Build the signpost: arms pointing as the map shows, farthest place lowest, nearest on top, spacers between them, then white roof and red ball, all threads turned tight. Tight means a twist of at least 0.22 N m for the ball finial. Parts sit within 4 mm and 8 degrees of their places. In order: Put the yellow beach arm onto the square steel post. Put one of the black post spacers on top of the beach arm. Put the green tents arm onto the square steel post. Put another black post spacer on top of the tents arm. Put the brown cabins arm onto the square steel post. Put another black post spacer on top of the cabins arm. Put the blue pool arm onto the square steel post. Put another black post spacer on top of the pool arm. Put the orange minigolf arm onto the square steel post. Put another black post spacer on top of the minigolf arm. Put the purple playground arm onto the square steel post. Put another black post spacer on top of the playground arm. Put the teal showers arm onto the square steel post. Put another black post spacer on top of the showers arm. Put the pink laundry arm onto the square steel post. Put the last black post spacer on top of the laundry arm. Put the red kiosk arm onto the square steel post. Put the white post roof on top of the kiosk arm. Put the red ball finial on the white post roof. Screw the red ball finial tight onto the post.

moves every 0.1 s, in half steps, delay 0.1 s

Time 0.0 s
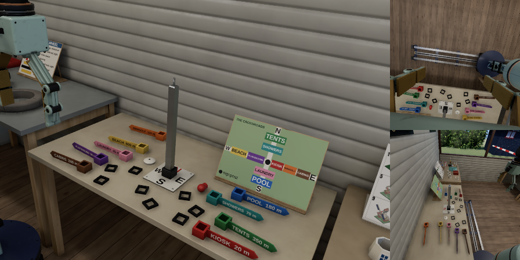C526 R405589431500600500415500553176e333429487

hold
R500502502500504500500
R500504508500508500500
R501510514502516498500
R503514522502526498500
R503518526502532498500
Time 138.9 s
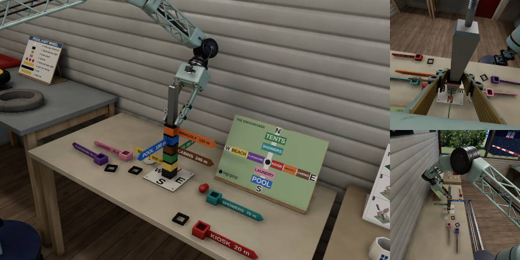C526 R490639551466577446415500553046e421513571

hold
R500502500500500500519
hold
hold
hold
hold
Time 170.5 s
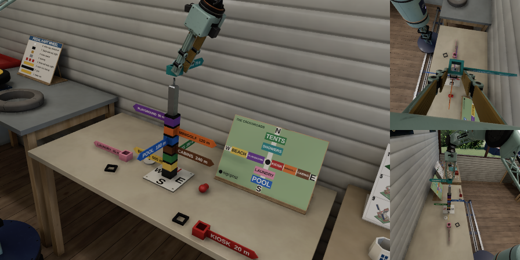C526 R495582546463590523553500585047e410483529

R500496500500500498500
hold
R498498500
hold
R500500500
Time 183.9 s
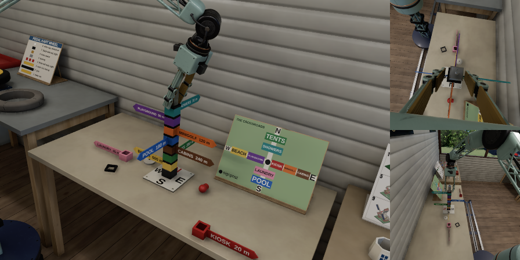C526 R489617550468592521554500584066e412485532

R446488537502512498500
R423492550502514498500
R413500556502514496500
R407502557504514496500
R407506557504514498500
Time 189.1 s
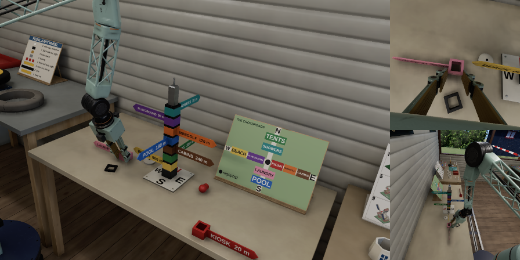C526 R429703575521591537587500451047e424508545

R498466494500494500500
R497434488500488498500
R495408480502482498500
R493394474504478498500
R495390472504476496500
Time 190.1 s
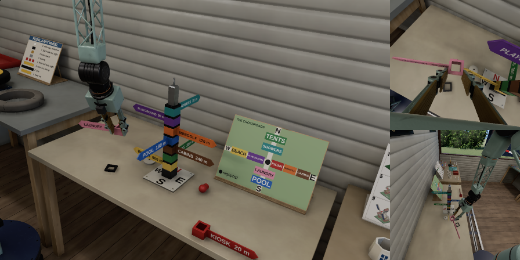C526 R428658565511589545598496482047e396465527

R511400479504478498500
R515396477504476498500
R519392477504474498500
R527394479504474498500
R535396484504476500500
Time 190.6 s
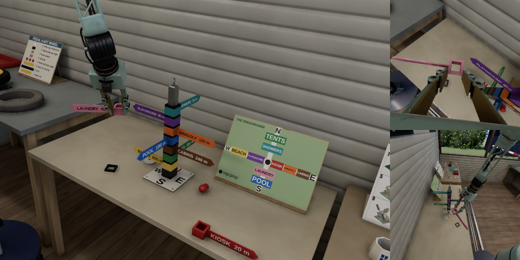C526 R432630559502587548600495505047e378448522

R545398484504476500500
R553400487504474500500
R563408487502474500500
R571416490502474500500
R579422490500472500500
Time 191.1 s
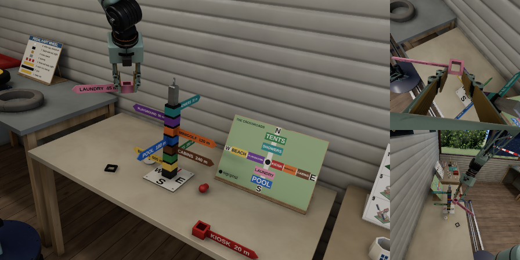C526 R445604555490587548596496529047e374445522

R587428488500470500500
R593438489500468500500
R597446487498468498500
R599452485498466498500
R599458483498464498500
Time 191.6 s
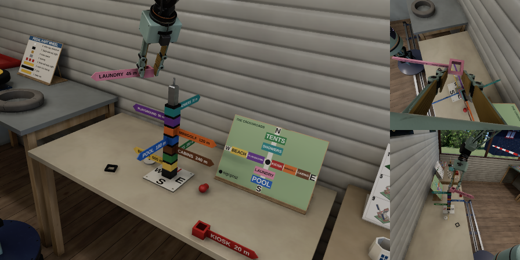C526 R469586551475588539582498557047e389457525

R597470483498464498500
R591480485496464498500
R575494488496468496500
R554506493498474498500
R532512496500482498500
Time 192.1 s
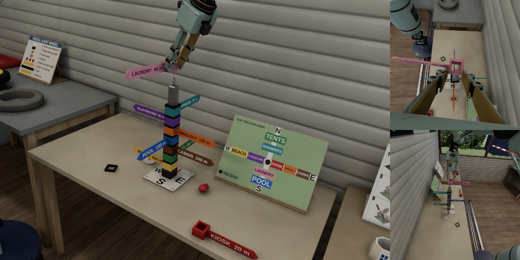C526 R492580547465590525559500581047e408479528

R516516497500490498500
R504510498
hold
R500498500500498500500
hold
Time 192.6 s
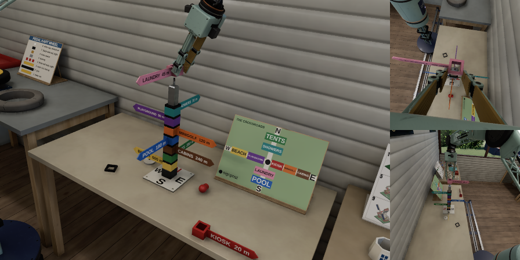C526 R496582546464591523554500584047e410482529

hold
R500514500
R498530500
R500546500
R500552500
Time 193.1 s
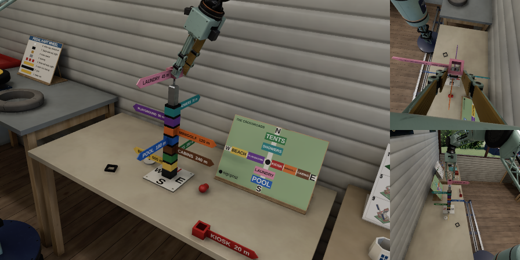C526 R495585546464590522553500585047e411483529

R500546500
R500540500
R498548500
R500562500
R500566500
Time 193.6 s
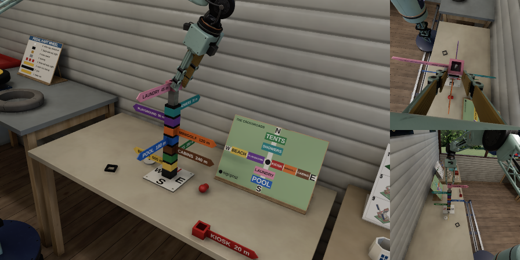C526 R495601546464591523553500585047e414488529

R500562500
R500544500
R500526500
R500508500
hold
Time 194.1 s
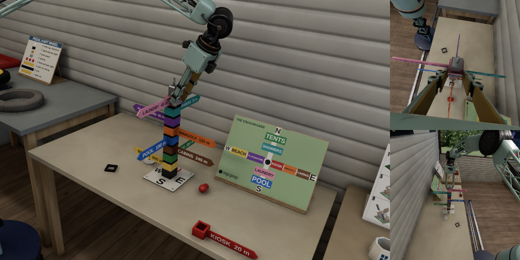C526 R495613546464590523553500585047e417493529

hold
R500502500500500500518
hold
hold
hold
hold
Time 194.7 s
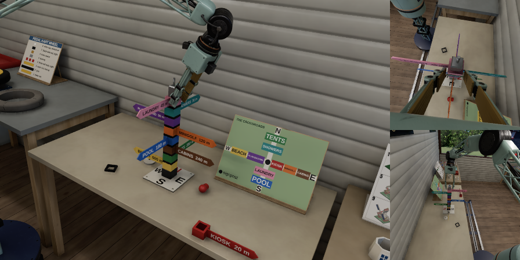C526 R495613546464590523553500585065e417493529

hold
R500492500
R502480498500496500500
R492468502498488500500
R471460513498478500500
R447458527496468500500
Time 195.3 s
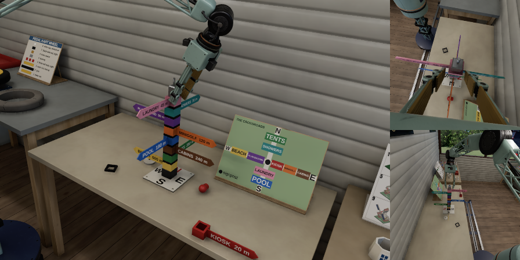C526 R494609546463591520548500588065e414489531

R428466536494464500500
R418476542494462500500
R412484542494462500500
R410490541494462500500
R408498543494462500500
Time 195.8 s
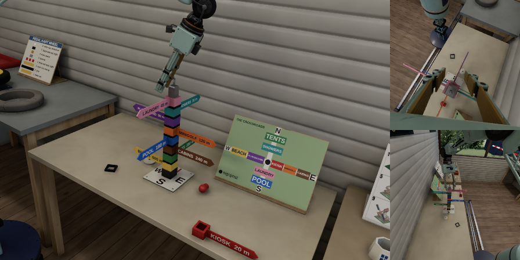C526 R473602556461592504516503599066e400470545

R408506541494462500500
R406512539494462500500
R408522535496462500500
R408530531498462500500
R412540528498462500500
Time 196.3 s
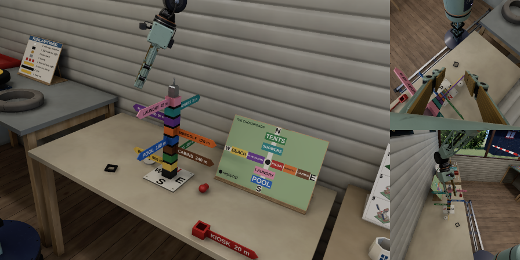C526 R448605567465593486481507598066e384456558

R415550524498462500500
R417560518498462500500
R423568512500464500500
R429576508502464500500
R436582505502464500500
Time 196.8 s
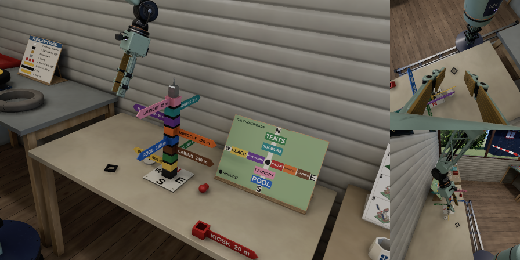C526 R428619571472593474450509586066e378453567

R444588499502464500500
R454592496502462500500
R464596492504462500500
R475596489504464502500
R485594485504464502500
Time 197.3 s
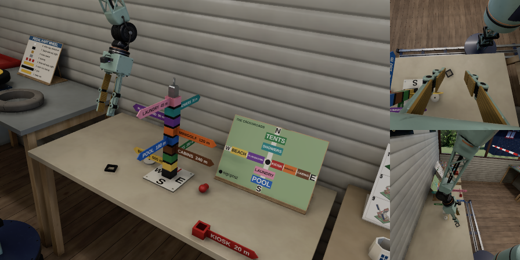C526 R414644571482593467423508564066e381459578

R499592486502464502500
R507590482502462502500
R517590481502462504500
R525590479502464504500
R533592478502464502500
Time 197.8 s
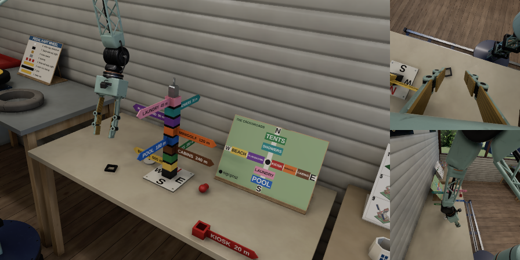C526 R414672566491593463405502530065e398482586

R533588478502468502500
R527576481502476500500
R521556487500484498500
R512536491
R506518496
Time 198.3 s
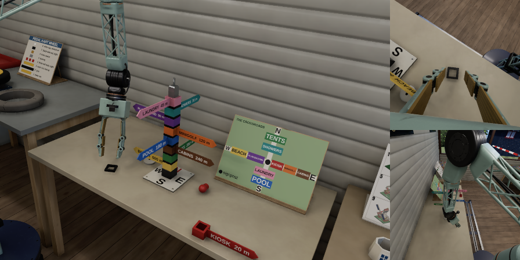C526 R420692561495593463400498509066e408497586

R502506498500498498500
hold
hold
hold
R502510498
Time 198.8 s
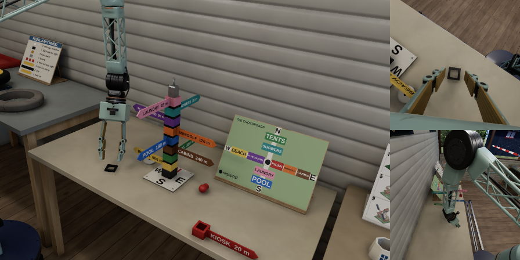C526 R421694560497593462400500507066e409499586

R502522494
R500534492
R500538492
R500532494
R500522496
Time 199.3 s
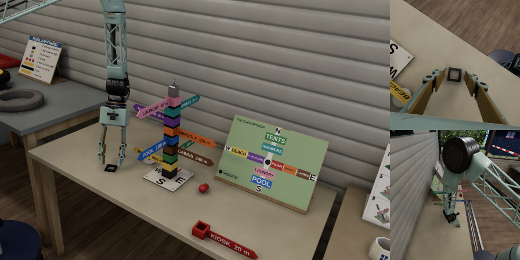C526 R421702559496592462400499507066e413507586

hold
R502502502
hold
R500500500500500498468
hold
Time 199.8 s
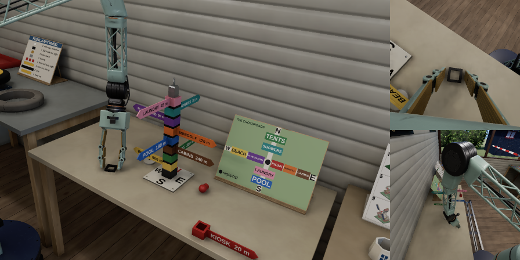C526 R421704559497593462400500507066e414508586

hold
hold
hold
hold
hold
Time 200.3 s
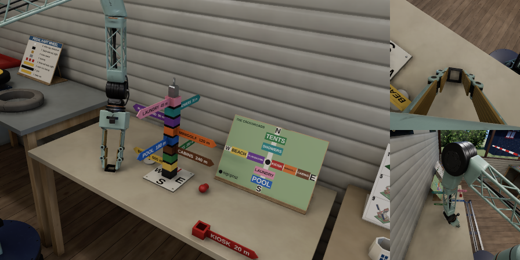C526 R421704558498593462400500507046e414508587

hold
R500486502
R500468504500502500500
R498438506500506498500
R496412508500508496500
R494396510500510494500
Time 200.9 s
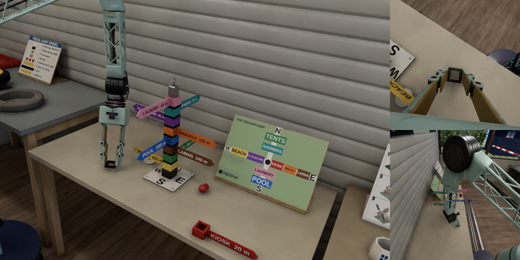C526 R421694560499593463400502510046e408495585

R494394508500510492500
R498392506498510494500
R500390504498510496500
R502392504498508498500
R504392502496506498500
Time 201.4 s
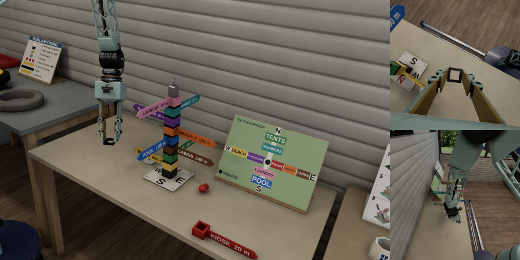C526 R420664562503593464402510518046e390469580

R512392503496504498500
R520392501498504500500
R526394497498506502500
R534398496498506502500
R544400494498506502500
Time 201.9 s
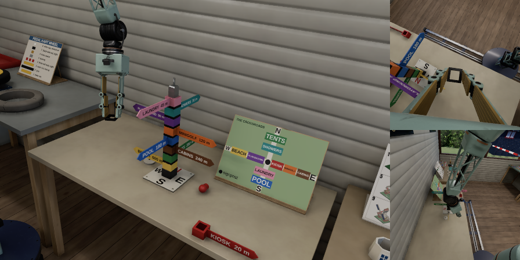C526 R425635562503593463403511521046e372450572

R553404491498508502500
R559408489498508504500
R565412491498508504500
R569416489498510504500
R575420488498512502500
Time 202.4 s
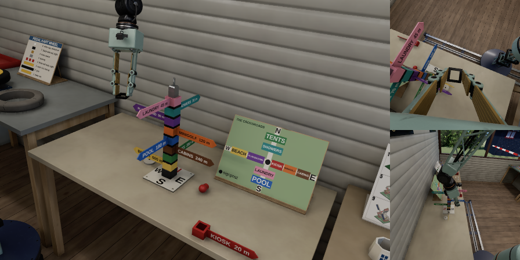C526 R440610560497593464404508528046e367444563

R579422486498512502500
R581426484500510504500
R585430484500510504500
R587436482498512502500
R591440485498514502500
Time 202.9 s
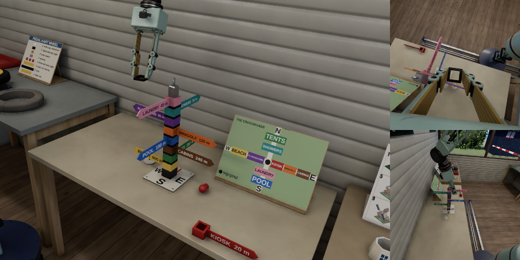C526 R461589556489593465408504539046e375448558

R593444483498514504500
R593458483500514504500
R589476482500514502500
R571504486500510502500
R551526491498506500500
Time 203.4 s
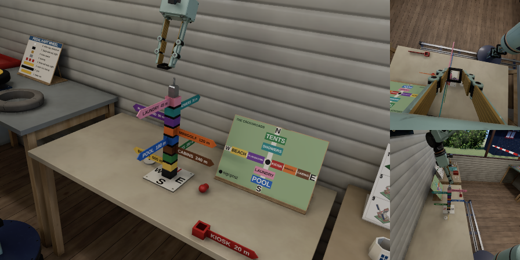C526 R484577552481593468414500551046e392463556

R526534493498504498500
R510528499
R504516500500500498500
hold
hold
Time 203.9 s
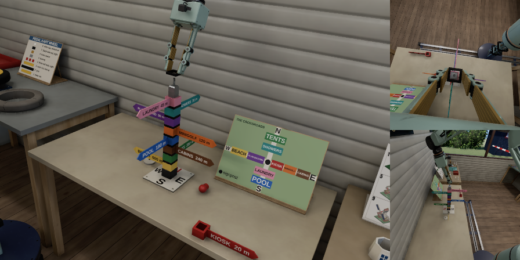C526 R490583551480593468415500553046e396468556

hold
R500512498
R500524498
R500540498
R498550498
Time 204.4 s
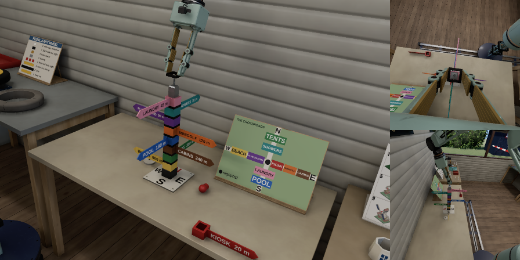C526 R489587551480593468415500553046e398469556

R500548498
R500538500
R500530502
R500532500
R500540500
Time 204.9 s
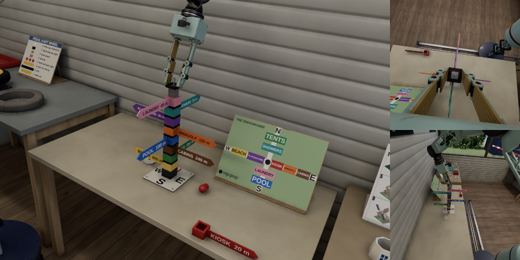C526 R489598551480593468415500553046e400473557

R500542500
R500534500
R500520500
R500506500
hold
